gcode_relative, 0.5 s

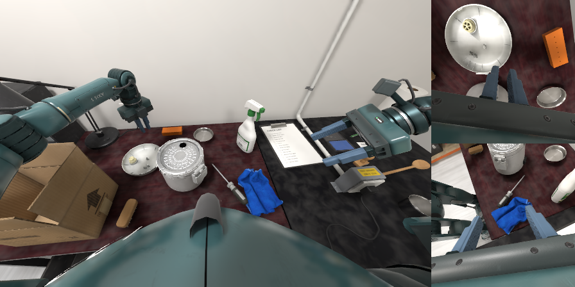R 332 -282 308, 11 70 -70, 99 -17 -1, 74. L 593 281 166, -1 0 -100, 80 -60 -1, 16. Base. Head -2 47. Camera 109 -3 579, 68 -3 -74, -4 -100 0

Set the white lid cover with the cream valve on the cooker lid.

T2 G91 G1 X11.4 Y14.5 Z-59.1 A0.1 B0.1 C0.3 S16.4
